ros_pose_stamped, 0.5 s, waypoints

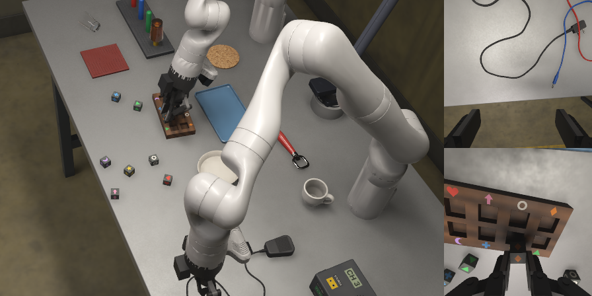R 463 -59 908, 26 4 -96, -15 99 0, 19. L 583 475 1006, 0 0 -100, 0 100 0, 85. Camera 879 968 2173, -31 -54 -78, -93 36 12
right_pose: {position: {x: 0.4635, y: -0.0591, z: 0.9079}, orientation: {x: -0.074, y: 0.988, z: 0.011, w: 0.133}}
right_gripper: {position: 0.0191}
left_pose: {position: {x: 0.5830, y: 0.4755, z: 1.0058}, orientation: {x: 0.000, y: 1.000, z: 0.000, w: 0.000}}
left_gripper: {position: 0.0854}

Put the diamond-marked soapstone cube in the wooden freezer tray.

right_pose: {position: {x: 0.4631, y: -0.0588, z: 0.9184}, orientation: {x: -0.072, y: 0.988, z: 0.010, w: 0.133}}
right_gripper: {position: 0.0093}
